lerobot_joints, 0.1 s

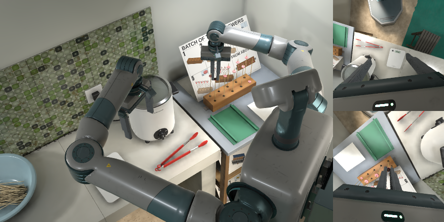R joints 36 65 -30 93 70 -99 81, 542 -564 210, 1 0 -100, 92 40 1, 11. L joints 97 11 -84 92 -83 97 -98, 576 -36 411, 0 0 -100, 0 100 0, 128. Torso joints 813. Base. Camera -92 690 1518, 41 -54 -74, -85 -53 -8
{"right_j1.pos": 35.8, "right_j2.pos": 65.0, "right_j3.pos": -29.8, "right_j4.pos": 93.1, "right_j5.pos": 69.9, "right_j6.pos": -98.8, "right_j7.pos": 81.5, "right_grip.pos": 8, "left_j1.pos": 97.4, "left_j2.pos": 10.9, "left_j3.pos": -84.3, "left_j4.pos": 91.7, "left_j5.pos": -82.5, "left_j6.pos": 96.9, "left_j7.pos": -98.4, "left_grip.pos": 100, "t1.pos": 813.1, "forward.pos": 0.0, "left.pos": 0.0, "turn_left.pos": 0.0}

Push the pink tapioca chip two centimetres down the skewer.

{"right_j1.pos": 35.1, "right_j2.pos": 64.5, "right_j3.pos": -30.3, "right_j4.pos": 92.4, "right_j5.pos": 69.5, "right_j6.pos": -98.1, "right_j7.pos": 81.1, "right_grip.pos": 8, "left_j1.pos": 97.5, "left_j2.pos": 10.7, "left_j3.pos": -84.3, "left_j4.pos": 91.3, "left_j5.pos": -82.5, "left_j6.pos": 97.0, "left_j7.pos": -98.6, "left_grip.pos": 100, "t1.pos": 812.2, "forward.pos": 0.0, "left.pos": 0.0, "turn_left.pos": 0.0}
